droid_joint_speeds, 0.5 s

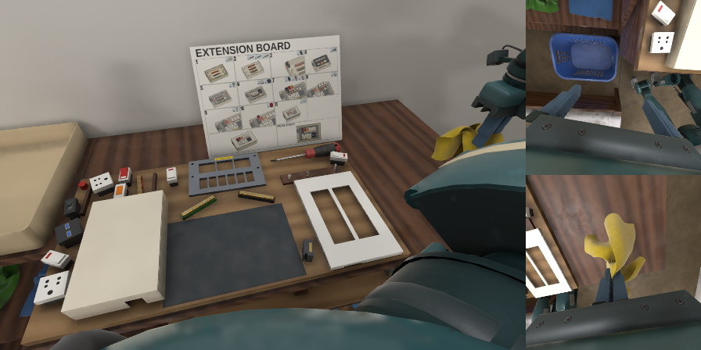R joints 76 117 -77 94 96 -91 -2, 195 -649 185, -2 0 -100, -35 -93 1, 3. L joints 55 63 -44 115 82 -109 15, 398 310 164, -1 -1 -100, -50 -87 1, 110. Torso joints 381. Base. Head -34 46. Camera 96 -45 510, 58 -39 -72, -55 -83 0

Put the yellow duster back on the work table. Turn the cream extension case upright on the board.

[-0.01, 0.00, -0.11, 0.00, 0.00, 0.12, -0.01, 1.00, 0.00, 0.00, 0.00, 0.00, 0.00, 0.00, 0.00, 0.00, 0.000, 0.000, 0.000, 0.000, 0.00, 0.00]
